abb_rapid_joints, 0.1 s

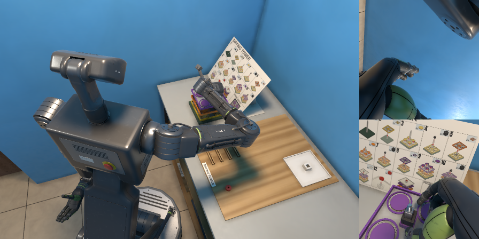R joints 60 53 -68 108 28 -80 120, 572 -274 967, 41 27 -87, 56 -83 0, 29, tips 16 16 125, 16 77 126, 7 43 67, -10 41 59, -22 40 53. L joints 8 17 -120 26 117 -99 -7, -144 284 701, -64 16 75, 77 15 62, 96, tips 15 12 123, 21 -106 124, 4 -106 125, -13 -107 122, -28 -104 102. Torso joints 458. Base. Camera -364 -386 1854, 61 19 -77, 29 -96 -1
T_ROB_R: MoveAbsJ [60.2,53.2,-68.0,107.8,28.1,-80.4,119.7], vmax, fine, tool0;
T_ROB_R: g_MoveTo 29.0;
T_ROB_R: Set_thumb [15.9,16.2,124.7];
T_ROB_R: Set_index [15.6,77.1,125.8];
T_ROB_R: Set_middle [6.8,43.3,67.0];
T_ROB_R: Set_ring [-10.1,40.8,58.9];
T_ROB_R: Set_little [-21.7,40.5,52.8];
T_ROB_L: MoveAbsJ [8.1,17.1,-119.7,26.1,117.2,-98.6,-6.9], vmax, fine, tool0;
T_ROB_L: g_MoveTo 96.0;
T_ROB_L: Set_thumb [15.1,12.0,123.1];
T_ROB_L: Set_index [21.1,-105.7,124.2];
T_ROB_L: Set_middle [4.0,-106.2,125.3];
T_ROB_L: Set_ring [-12.5,-106.9,121.5];
T_ROB_L: Set_little [-28.1,-104.4,102.2];
Set_torso [458.2];
Set_base [0.0,0.0,0.0];

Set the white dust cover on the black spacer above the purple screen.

T_ROB_R: MoveAbsJ [59.2,59.3,-66.0,110.7,30.5,-78.4,118.2], vmax, fine, tool0;
T_ROB_R: g_MoveTo 31.3;
T_ROB_R: Set_thumb [15.7,14.2,124.6];
T_ROB_R: Set_index [14.7,79.1,125.8];
T_ROB_R: Set_middle [5.8,43.3,73.0];
T_ROB_R: Set_ring [-10.2,40.8,62.4];
T_ROB_R: Set_little [-21.7,40.5,56.8];
